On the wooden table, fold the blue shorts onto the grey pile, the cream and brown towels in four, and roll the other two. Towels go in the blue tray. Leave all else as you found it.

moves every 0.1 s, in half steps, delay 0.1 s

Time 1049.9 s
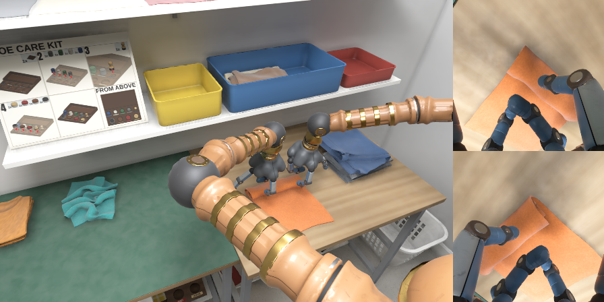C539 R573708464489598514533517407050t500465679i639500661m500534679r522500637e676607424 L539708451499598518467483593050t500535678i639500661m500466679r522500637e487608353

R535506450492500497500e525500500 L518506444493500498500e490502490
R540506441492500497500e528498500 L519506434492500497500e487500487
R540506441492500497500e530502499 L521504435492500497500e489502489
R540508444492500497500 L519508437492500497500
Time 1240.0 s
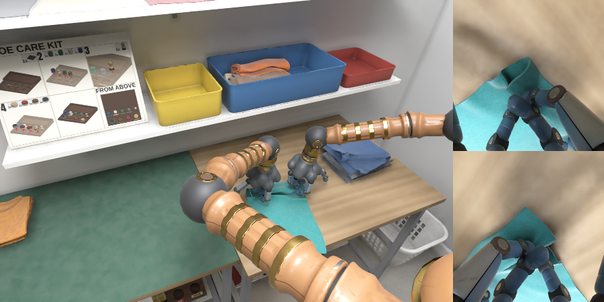C539 R576724462492599508533511406001t500500673i639500661m500521680r522500637e676620426 L537724453500599517468484593001t500500672i640500661m500480680r523500638e492620353

R500498497501500501500 Lm500515493
R499494499508500503500 L499494499506500503500
R497488500514500506500 L496490499513500504500m500515492
R496486499517500506500 L496488499516500504500
R497486500518500504500e506486503 L496486499517500506500e489490491
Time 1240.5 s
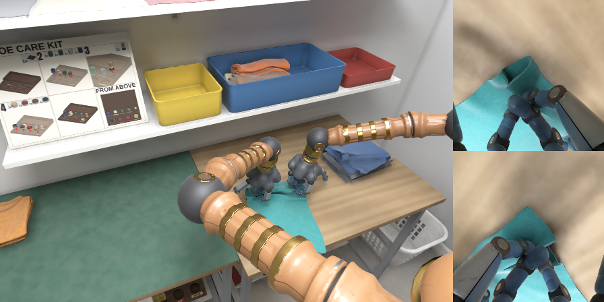C539 R575723462489598514533517407001t500500673i639500661m500521679r522500637e678619426 L537723454498598521468480592000t500500672i640500661m500480680r523500638e490619352

R497488500523500509500e510486502 L497486500521500507500e487488493
R499488504528500512500 L499488501525500509500m500515492
R500488506531500512500 L499488501530500510500
R499486504532500510500 L500488503530500510500
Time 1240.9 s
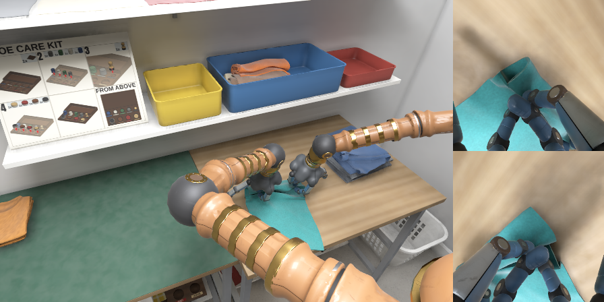C539 R575721464483594531531535411001t500500673i639500661m500520679r522500637e682615426 L536721455493593536470463588000t500500672i640500661m500480680r523500638e486617348

R497488503531500509500 L499488501528500509500
R499490504530500510500 L500490500525500509500
R499494501518500507500 L503494500517500506500
hold
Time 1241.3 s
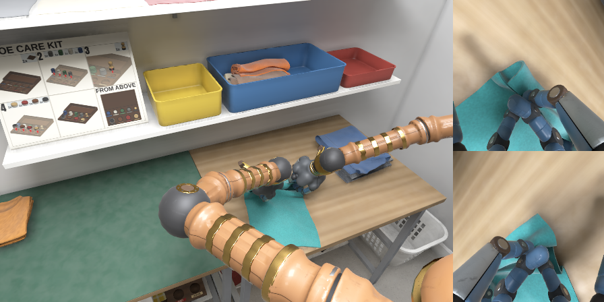C539 R574718466476582552528556422001t500499673i639500661m500520679r522500637e686617426 L535718456486583555473444578000t500500672i640500661m500481680r523500638e482620343

R501498499 L500498500
hold
hold
R501502499490500496500 L501502496490498496500
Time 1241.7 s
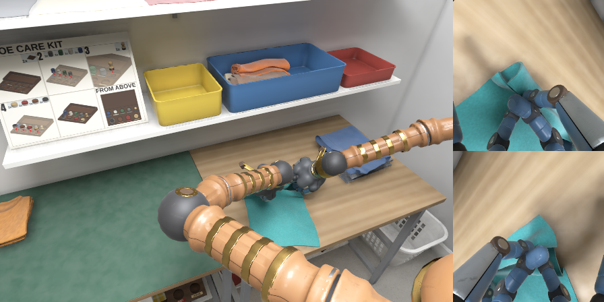C539 R574717466476581554527559424001t500499673i639500661m500520679r522500637e686618426 L535718456486581557474441577000t500500672i640500661m500481680r523500638e482621343

R503506497479500493500 L501506496479498493500
R503508497475500491500 L500506497475500491500
R503508497475500491500 L500506497475500491500
R503506497473500493500 L501508496475500491500
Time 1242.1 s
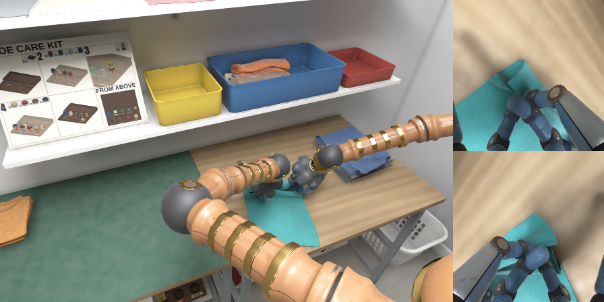C539 R574719465480588543529547417001t500499673i639500661m500520679r522500637e684616426 L535719456489588546470453583000t500500672i640500661m500481680r523500638e484618346

R501506496473500493500 L501508496475500491500e528490531
R500508497475500491500 L501506499475502491500e531498531
R501510499475500491500 L501506499473502493500
R501510499475500491500 L503510497472500491500
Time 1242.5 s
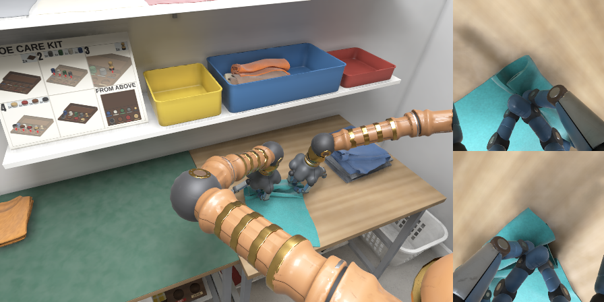C539 R574722464486596525532528409001t500500673i639500661m500520679r522500637e680615426 L535722455496596528468472591000t500500672i640500661m500481680r523500638e489615351

R501510496476500490500 L501510499476500493500
R501504496486500494500e467510498 L501506499486500494500
hold
R501496499500500500500
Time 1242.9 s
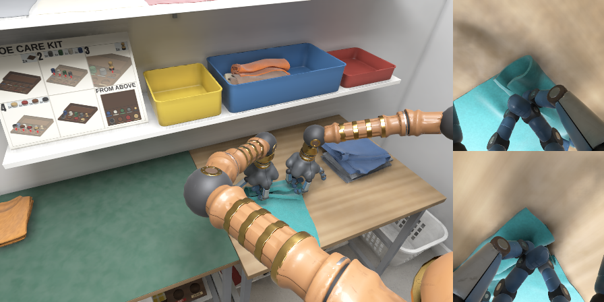C539 R574724464491599508533511406001t500500673i639500661m500520680r522500637e674618426 L536724454502599512467489594000t500500672i640500661m500481680r523500638e494618356

hold
hold
R501500499 Lt500503503m500493500
hold
